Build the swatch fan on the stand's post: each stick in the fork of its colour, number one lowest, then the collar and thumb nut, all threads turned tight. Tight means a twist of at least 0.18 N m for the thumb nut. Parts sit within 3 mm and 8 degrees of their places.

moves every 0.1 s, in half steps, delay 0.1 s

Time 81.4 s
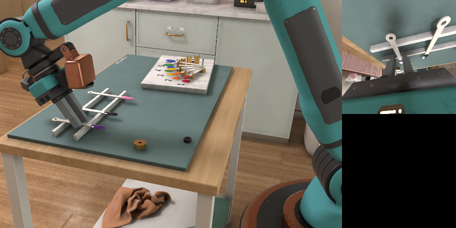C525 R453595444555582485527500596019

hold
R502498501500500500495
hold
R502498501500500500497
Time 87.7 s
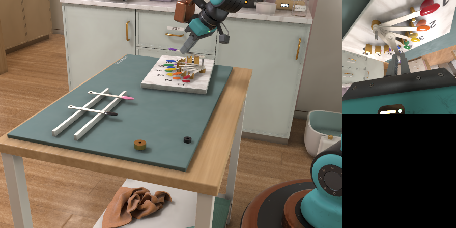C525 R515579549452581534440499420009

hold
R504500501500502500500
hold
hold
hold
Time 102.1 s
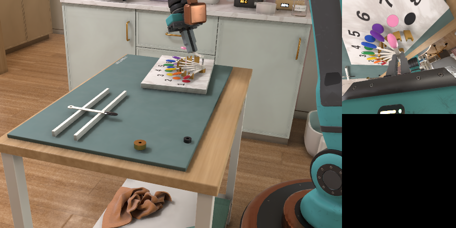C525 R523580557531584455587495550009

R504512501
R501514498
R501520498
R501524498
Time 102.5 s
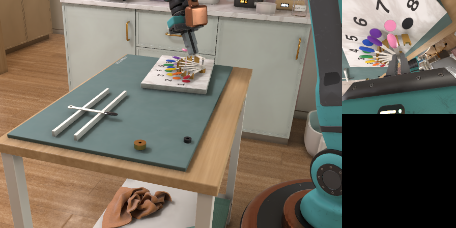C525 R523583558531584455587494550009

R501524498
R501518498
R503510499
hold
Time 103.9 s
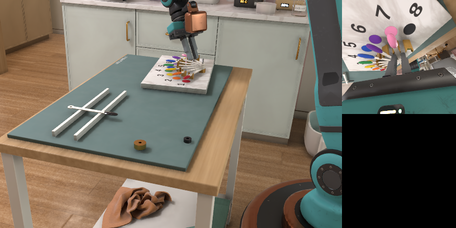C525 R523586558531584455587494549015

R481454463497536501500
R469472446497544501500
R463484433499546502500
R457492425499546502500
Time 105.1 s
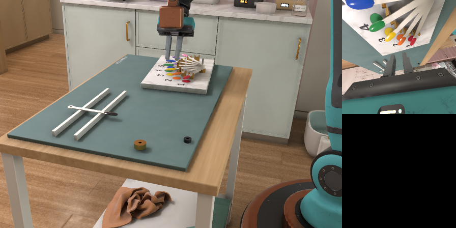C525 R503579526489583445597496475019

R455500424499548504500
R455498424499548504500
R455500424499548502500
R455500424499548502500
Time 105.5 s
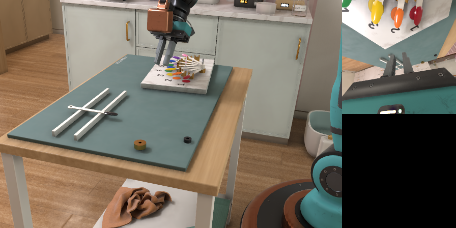C525 R494580512471582451584497446019

R454500426501548503500
R456498427501546504500
R456498427501546504500
R456500427499548504500
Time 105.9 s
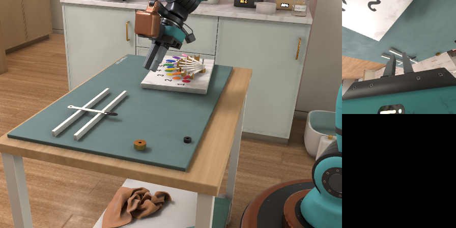C525 R486580500458582461566498425019

R456500427501548503500
R458500427501548503500
R458498429501548503500
R459500430501548504500
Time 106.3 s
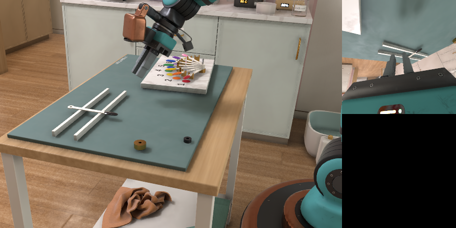C525 R479580488448582474542498409019

R458498429501548504500
R460500428501546503500
R459500430501546503500
R464500434501544503500
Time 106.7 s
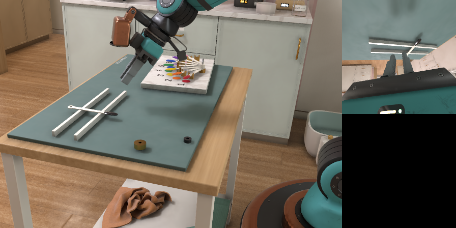C525 R472581478443581488519499402019

R467502439501542503500
R469506444501540503500
R470514449501538503500
R473520452501536503500
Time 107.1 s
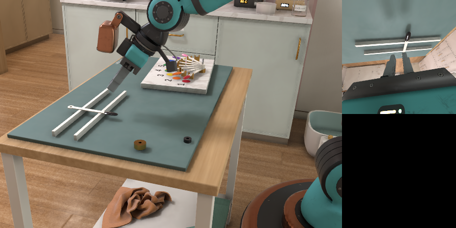C525 R466582468441581504494500400019

R478528456499532502500
R481532463499528502500
R488526474499520502500
hold
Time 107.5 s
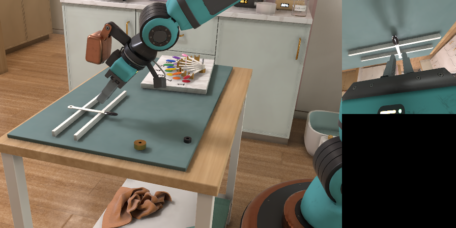C525 R461587460442580516474500403019

hold
hold
hold
hold
hold
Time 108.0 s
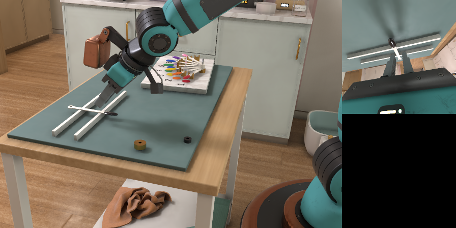C525 R461588459442580517473500404019

R501498503
R503498503
hold
hold
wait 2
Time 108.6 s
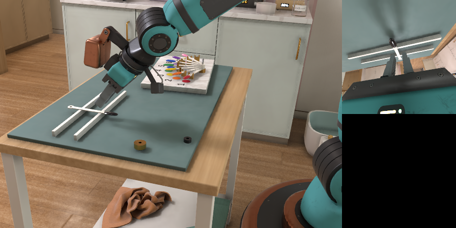C525 R461588460442580517473500404019

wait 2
R489502507
R476508513
R463520521
R460526522
R470528517
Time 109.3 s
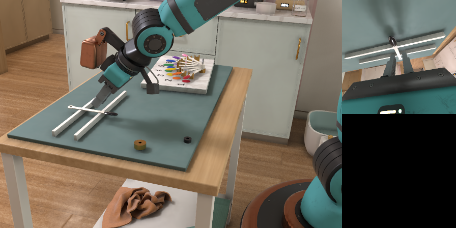C525 R457590462442580517473500404019

R484526509
R495518502
hold
hold
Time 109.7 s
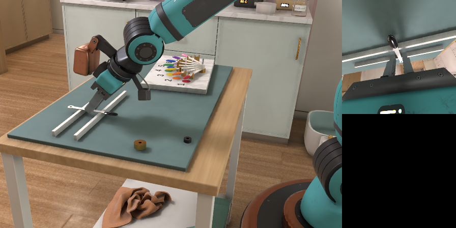C525 R454595464442580517473500404019

R502496501500500500495
hold
R502498501500500500496
R502498501
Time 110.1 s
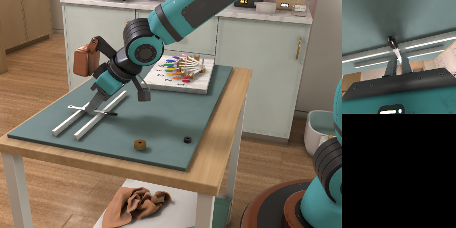C525 R454595464442580517473500404010

R502498501500500500497
hold
hold
hold
R504474501500496500500
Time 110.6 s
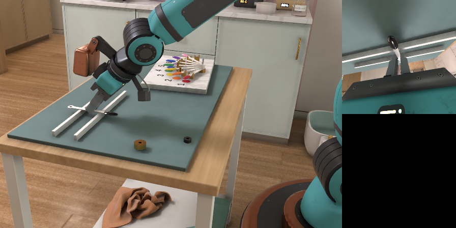C525 R454595464442580517473500404009

R505452504500492500500
R509430510500482500500
R514426516500472500500
R519432524500464500500
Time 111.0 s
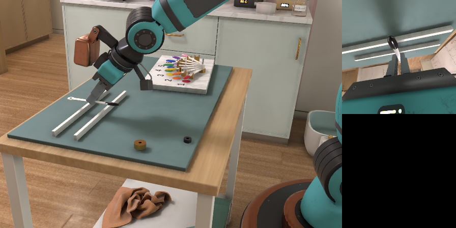C525 R455586465442580512481500402009

R523438530499460502500
R530450541500458500500
R537460550500456500500
R546472561500454500500
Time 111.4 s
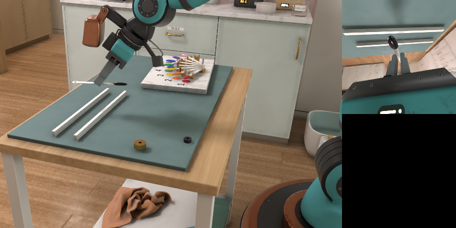C525 R459577471440580497505500400009

R551484570500454500500
R554492575499452502500
R557496576499452502500
R557498578500452500500
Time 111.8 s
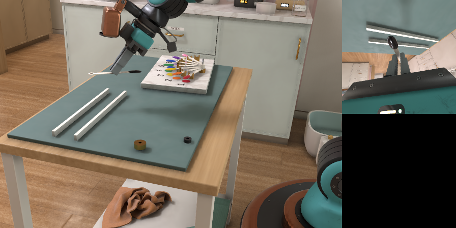C525 R467575482443580483529500404009

R559498579500454500500
R559498579501454498500
R561500578501454498500
R561500578501454498500
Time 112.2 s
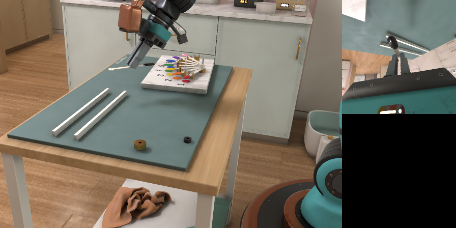C525 R479575497450580466557500418009

R561500579500454500500
R562500580501454498500
R562500582501452498500
R562500580501452498500
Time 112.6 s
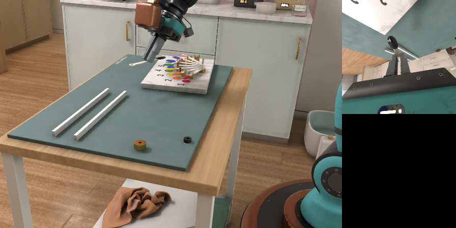C525 R489575511461579453577500436009

R562500580501452498500
R562500580501454498500
R564502581503454499500
R562502582503454499500
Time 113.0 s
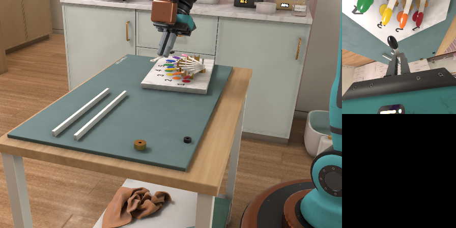C525 R500575524475579445591501459009

R562502582503452499500
R562500582501452496500
R564500583501452496500
R564500583501454496500
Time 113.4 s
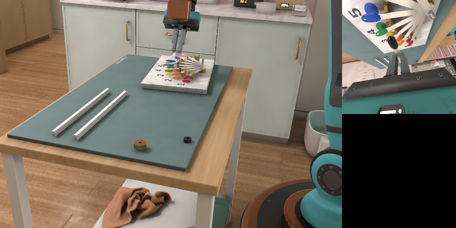C525 R510575539491579440599501486009

R564504583501454498500
R557510576503458499500
R549518565503464499500
R534518546503474497500
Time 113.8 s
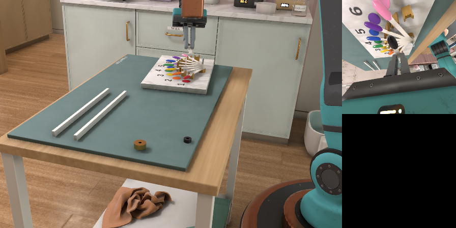C525 R521576552505580440599501510009

R521512525
R507504509
hold
hold
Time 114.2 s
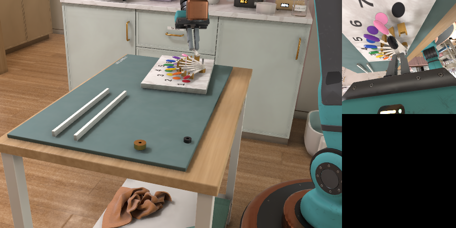C525 R523578555510580441599500517009

hold
hold
R499498496
hold
hold
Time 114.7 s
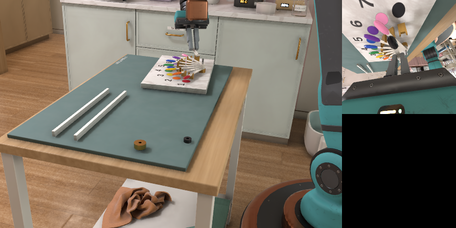C525 R523578555510580441599500517009

hold
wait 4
R520506516
R537514533
R537518533
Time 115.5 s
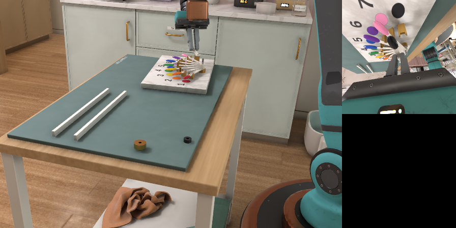C525 R525579557510580441599500517009

R521514518
R506512502
R501514498
R501520498
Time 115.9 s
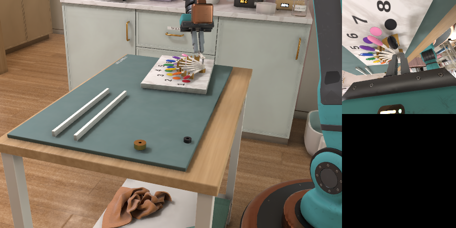C525 R528582560510580441599500516009

R501524498
R501522498
R501516498
R501508498
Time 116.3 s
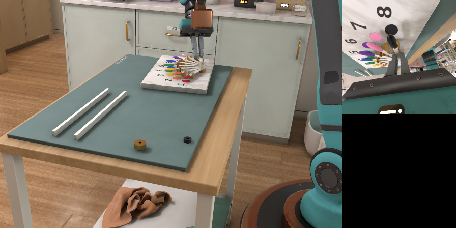C525 R528586560510580441599500517009

hold
hold
hold
R501500498500500500504
hold
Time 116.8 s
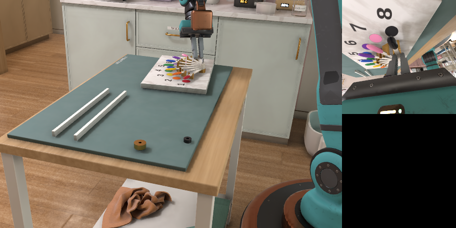C525 R528587560510580441599500517009

hold
hold
hold
hold
R501474496500502500500
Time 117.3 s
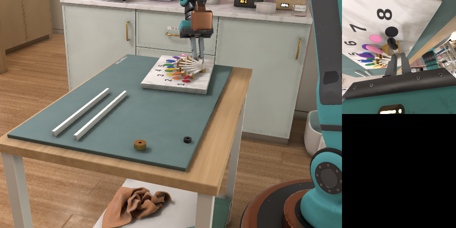C525 R528587560510580441599500517013

R500454489500504500519
R497444456502512501500
R493456419502520501500
R491474384500524500500
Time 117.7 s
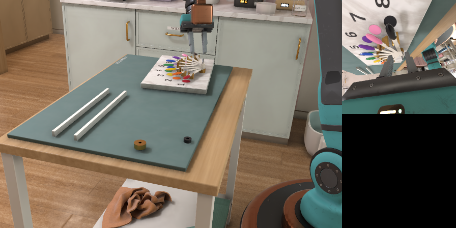C525 R527580554507580441599500511032

R491488373500526500500
R490496369500524500500
R490500369499524502500
R491500367499524502500
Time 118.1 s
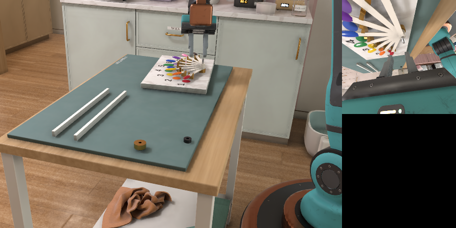C525 R525579535500580440600499498032

R489500366499524502500
R489500366500524500500
R489500366500524500500
R490502369500524500500
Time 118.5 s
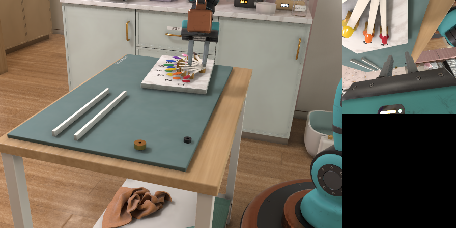C525 R522579510490580441598499483032

R490500369499526502500
R490500369499526502500
R490500369499524502500
R490502369499524502500
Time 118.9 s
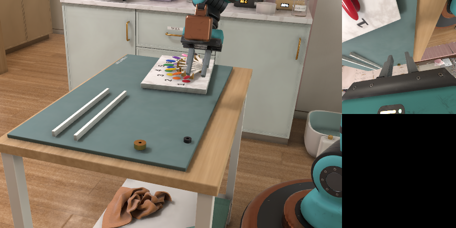C525 R521580491482580443595500470032

R490502369500524500500
R490500369500524500500
R490500369499524502500
R490500369499524502500
